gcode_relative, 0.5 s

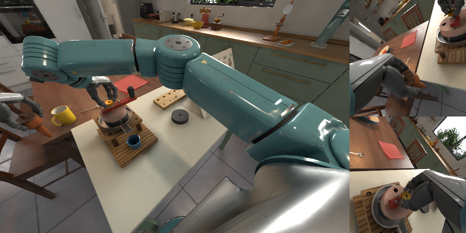R 616 -47 204, 1 0 -100, 65 -76 1, 23, tips 16 28 124, 21 66 125, 4 67 124. L 681 198 193, 0 0 -100, -82 57 0, 46, tips 15 -14 124, 21 -74 125, 4 -75 125. Base. Camera 163 -47 493, 57 -41 -71, -59 -81 0

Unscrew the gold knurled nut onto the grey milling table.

T1 G91 G1 X-2.9 Y0.8 Z0.1 A-0.2 B0.6 C60.6 S8.5
T2 G91 G1 X0.0 Y0.0 Z0.0 A0.0 B0.0 C0.0 S30.9
